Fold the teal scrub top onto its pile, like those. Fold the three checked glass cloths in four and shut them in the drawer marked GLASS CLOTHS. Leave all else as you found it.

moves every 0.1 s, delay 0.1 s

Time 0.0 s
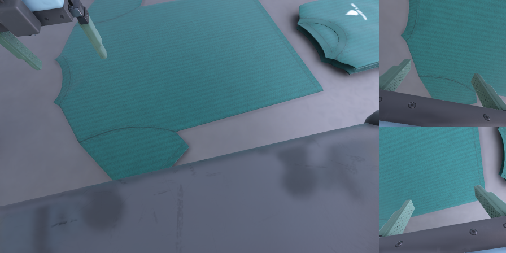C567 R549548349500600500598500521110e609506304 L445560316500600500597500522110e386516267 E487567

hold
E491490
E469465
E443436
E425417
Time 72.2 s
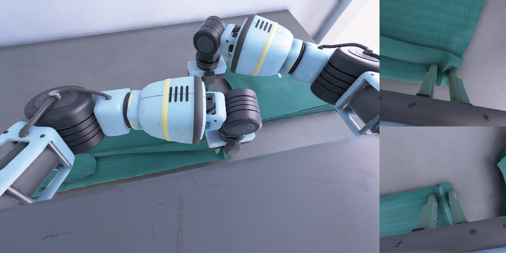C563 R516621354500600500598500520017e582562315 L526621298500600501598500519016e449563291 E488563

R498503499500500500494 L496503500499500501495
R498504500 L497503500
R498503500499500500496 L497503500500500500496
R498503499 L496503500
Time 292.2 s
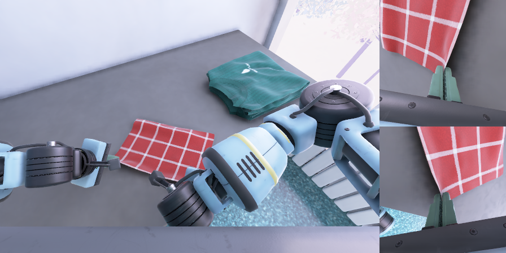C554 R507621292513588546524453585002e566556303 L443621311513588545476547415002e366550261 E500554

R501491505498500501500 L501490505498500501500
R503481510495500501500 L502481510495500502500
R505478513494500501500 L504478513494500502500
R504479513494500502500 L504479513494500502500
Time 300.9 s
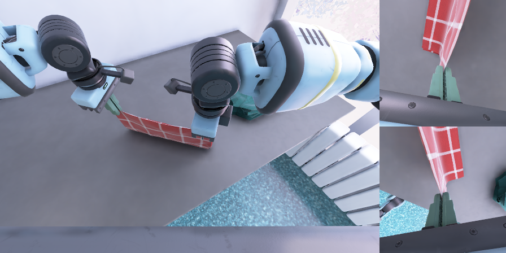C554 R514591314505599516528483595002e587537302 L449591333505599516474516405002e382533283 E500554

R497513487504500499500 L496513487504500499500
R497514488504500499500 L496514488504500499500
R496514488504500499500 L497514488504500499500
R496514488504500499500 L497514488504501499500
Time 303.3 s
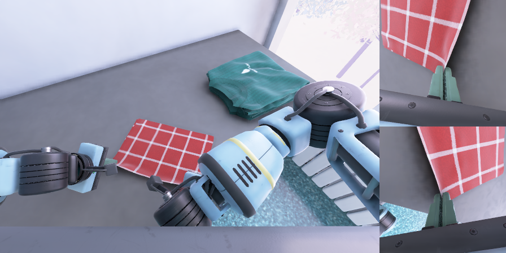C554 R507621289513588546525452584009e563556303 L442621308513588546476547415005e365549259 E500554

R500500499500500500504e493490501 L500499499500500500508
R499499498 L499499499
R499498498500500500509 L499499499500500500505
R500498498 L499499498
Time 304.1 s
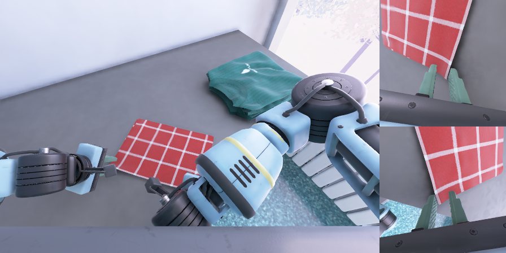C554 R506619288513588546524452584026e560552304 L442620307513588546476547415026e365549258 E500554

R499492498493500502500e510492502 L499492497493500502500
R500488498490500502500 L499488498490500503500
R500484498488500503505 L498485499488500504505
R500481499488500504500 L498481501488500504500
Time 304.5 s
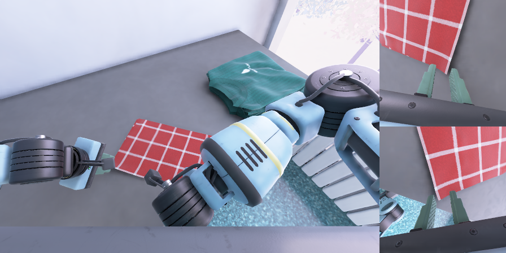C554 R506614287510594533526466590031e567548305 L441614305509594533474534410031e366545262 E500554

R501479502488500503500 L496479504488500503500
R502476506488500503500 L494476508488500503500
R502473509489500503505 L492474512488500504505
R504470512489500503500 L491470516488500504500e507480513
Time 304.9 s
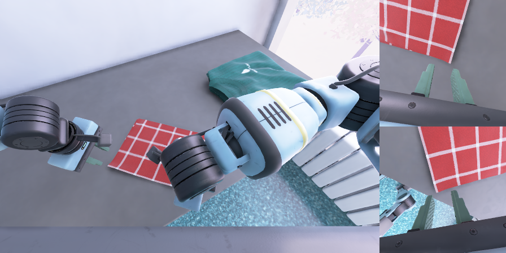C554 R507603289505599516527484595036e576544304 L438604309504599515472516405036e368539266 E500554

R505470513489500503500 L490469517489500503500
R503480509493500502500 L493479511493499502500
R500493503497500501500 L498493504
hold
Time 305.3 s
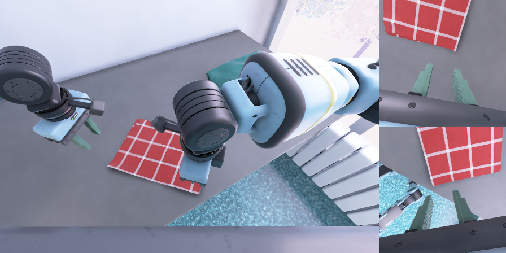C554 R508594292502600505527495596036e582540303 L436594313501600505473505404036e370534269 E500554

hold
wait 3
R500501500
hold
hold
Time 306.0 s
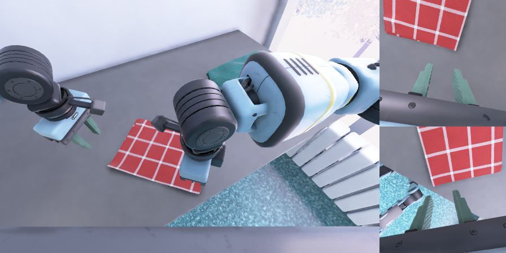C554 R508595293502600505528495596036e582541303 L436595313501600505473505404036e370534270 E500554

hold
B500501501
B500503504
B500506509
B499509515
L499500500 B499513521
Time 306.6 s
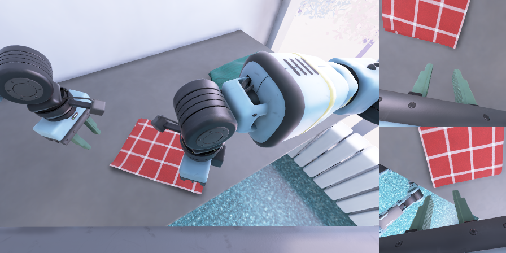C554 R508595293501600505528495596036e582541303 L436595313501600505473505404036e370534270 E500554

B499516525
B499519530
B499522534
R500500500 B498525539
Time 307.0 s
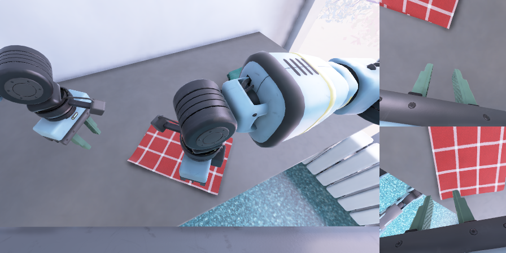C554 R508595293501600505528495596036e579541304 L436595313501600505473505404036e368534268 E500554

B498527542
B498529546
B497531550
B497533553
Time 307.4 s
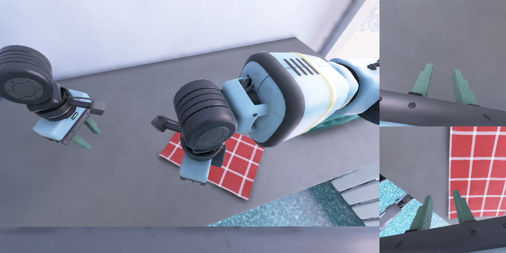C554 R508595293501600505528495596036e578541305 L436595313501600505473505404036e367534267 E500554

B497535555
B497536557
B497537558
B497538560
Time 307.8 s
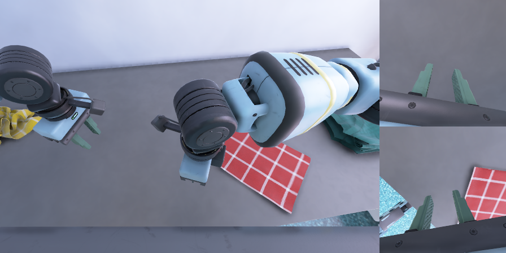C554 R508595293502600504528495596036e578541305 L436595313501600505473505404036e367534266 E500554

B496538561
B496538561
B496538560
B497538560
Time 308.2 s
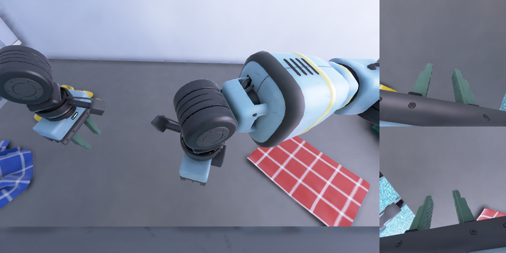C554 R508595293502600504528495596036e578541305 L436595313501600505473505404036e367534266 E500554

B497537559
B497536557
B497535556
B497534553
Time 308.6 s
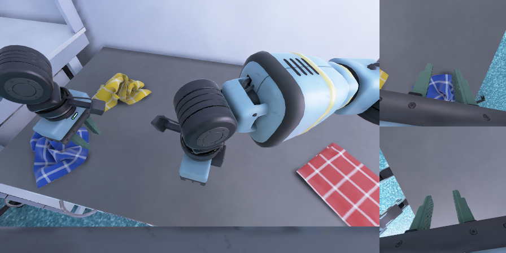C554 R508595293502600504528495596036e578541305 L436595313501600505473505404036e367534267 E500554

B497532550
B497530547
B498528544
B499525539
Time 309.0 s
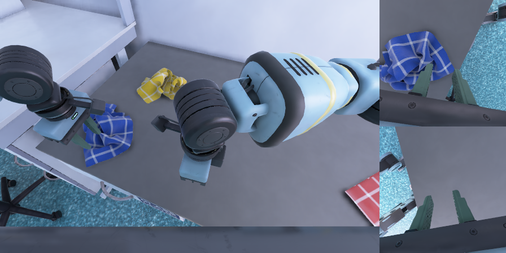C554 R508595293502600504528495596036e583541303 L436595313501600505473505404036e371534270 E500554

B499522535
B499519531
B499516526
B499514521
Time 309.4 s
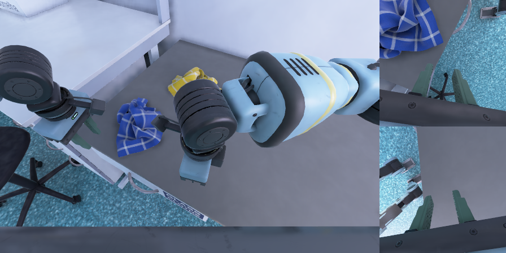C554 R508595293502600505528495596036e583540303 L436595313501600505473505404036e371534270 E500554

B499511516
B499507511
B500503506
hold
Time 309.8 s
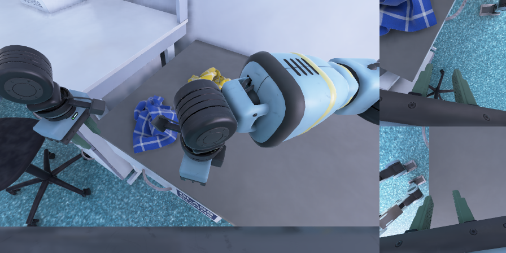C554 R508595293502600505528495596036e583541303 L436595313501600505473505404036e371534270 E500554

hold
hold
hold
R497500502500504501500 L499500511500494499500
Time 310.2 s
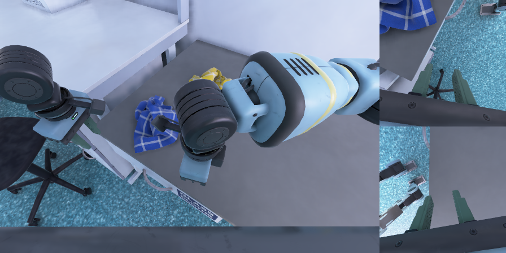C554 R508595293502600505528495596036e582541303 L436595313501600505473505404036e370534270 E500554

R494500504501508503500 L499500522500487498500
R492501506501509503500 L500500526500484497500
R491501506501509503500 L502500525500484497500
R490501506501509503500 L503500525500485497500
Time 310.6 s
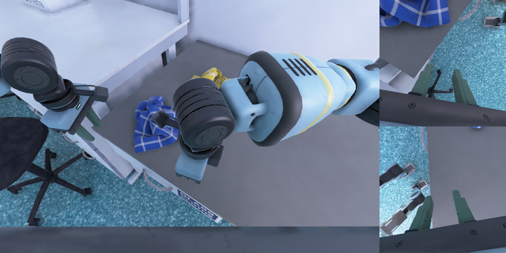C554 R505595294499600506538495592036e581542303 L435595322503600505492505400036e373534274 E500554

R489502507501509503500 L504500526500485497503
R487502508501509503500 L505500526500485497500e511497513
R487503509501509503500 L507500526500485497500
R486503509501509503500 L508500526500485497500
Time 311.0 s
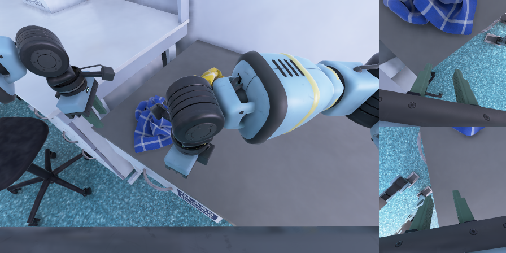C554 R500595298495600508551496586036e578543304 L438594333507600505515504401039e378533279 E500554

R485503509501509503500 L509500525500485497500
R485504510501509503500 L511500525500485498500
R484504511501509504500 L512500525500485498500
R484504510501509504500e490501500 L513500525500485497500
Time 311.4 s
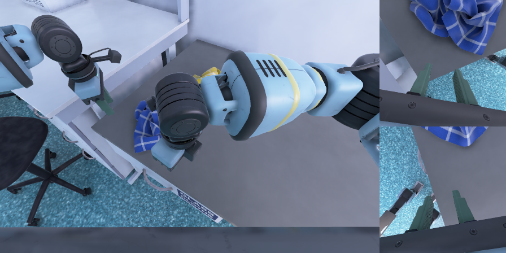C554 R495597301492599510561497579036e575544304 L441594343509599506535503406039e384534284 E500554

R484504511501509503500 L514500525500485497500
R483504511501510503500 L516500525500484497500
R482506511501511503500 L517502524500484498500
R481506512501512501500 L518503524501485499500
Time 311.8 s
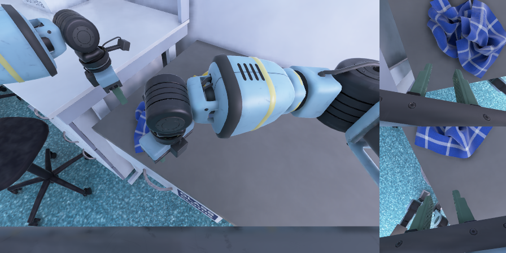C554 R486600307489599513574500568036e568547305 L449595356512599508558500419039e395536293 E500554

R481509513500514500500 L519506524501485500500
R479512514500515500500 L521510525501485500500
R477514515500515500500 L523514526501485500500
R475515516501515500500 L523517526500485500500
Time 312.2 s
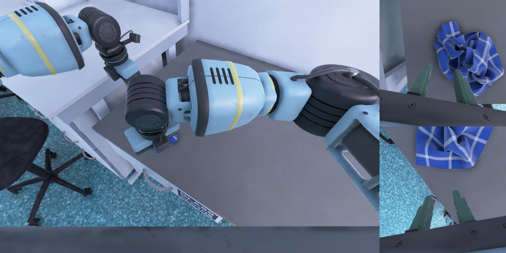C554 R478603312491599515585500553036e560549304 L456597366510599511574500432039e405538298 E500554

R474517516501516501500 L524518526500485500500e544508513
R475517516500515501500 L525518526501485500500
R476516516500514500500 L525518524501486500500
R483511511501509500500 L517512515501491500500
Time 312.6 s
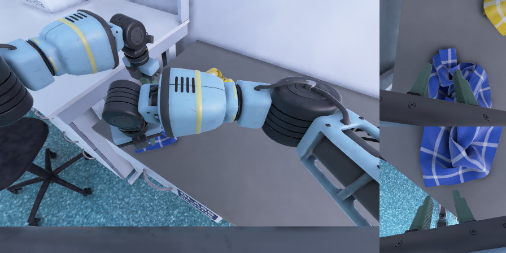C554 R468611319495599516595500531036e547553302 L467605377508599513587500451039e424542304 E500554

L506504506
R499500500
L500500500500500500500
hold
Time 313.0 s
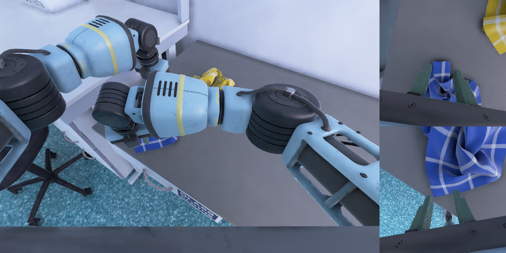C554 R463613322496598517597500524036e541555300 L471608381507599514591500459039e434544305 E500554

hold
hold
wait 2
R500499501 L501499500
hold
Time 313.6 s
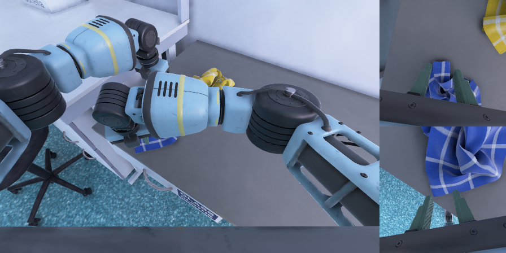C554 R463613322496598517597500524036e541555300 L471608381507599514591500459039e434544305 E500554

hold
hold
R500509502499500500500e499501500
R500518504
R501521506499499500500
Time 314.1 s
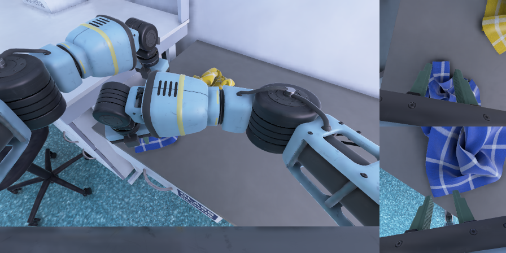C554 R463615323496598517597500524036e541554300 L472608381507599514591500459039e434544305 E500554

R500519506499499500500
R500512503
R500504500
hold
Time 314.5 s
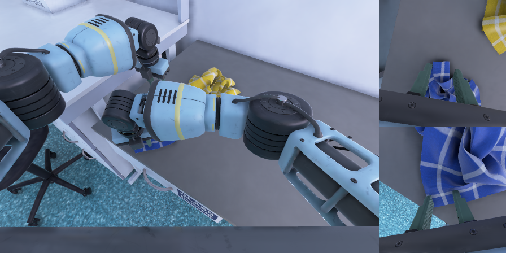C554 R463622325496599515597500525036e539558298 L472608381507599514591500459039e434544305 E500554

hold
hold
R500501501
R500502501
R499503500
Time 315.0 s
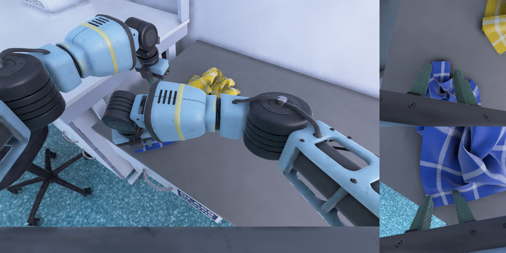C554 R463622325496599516597500525036e540558298 L472608381507599514591500459039e434544305 E500554

R499503500
R500503500
R500503501
hold
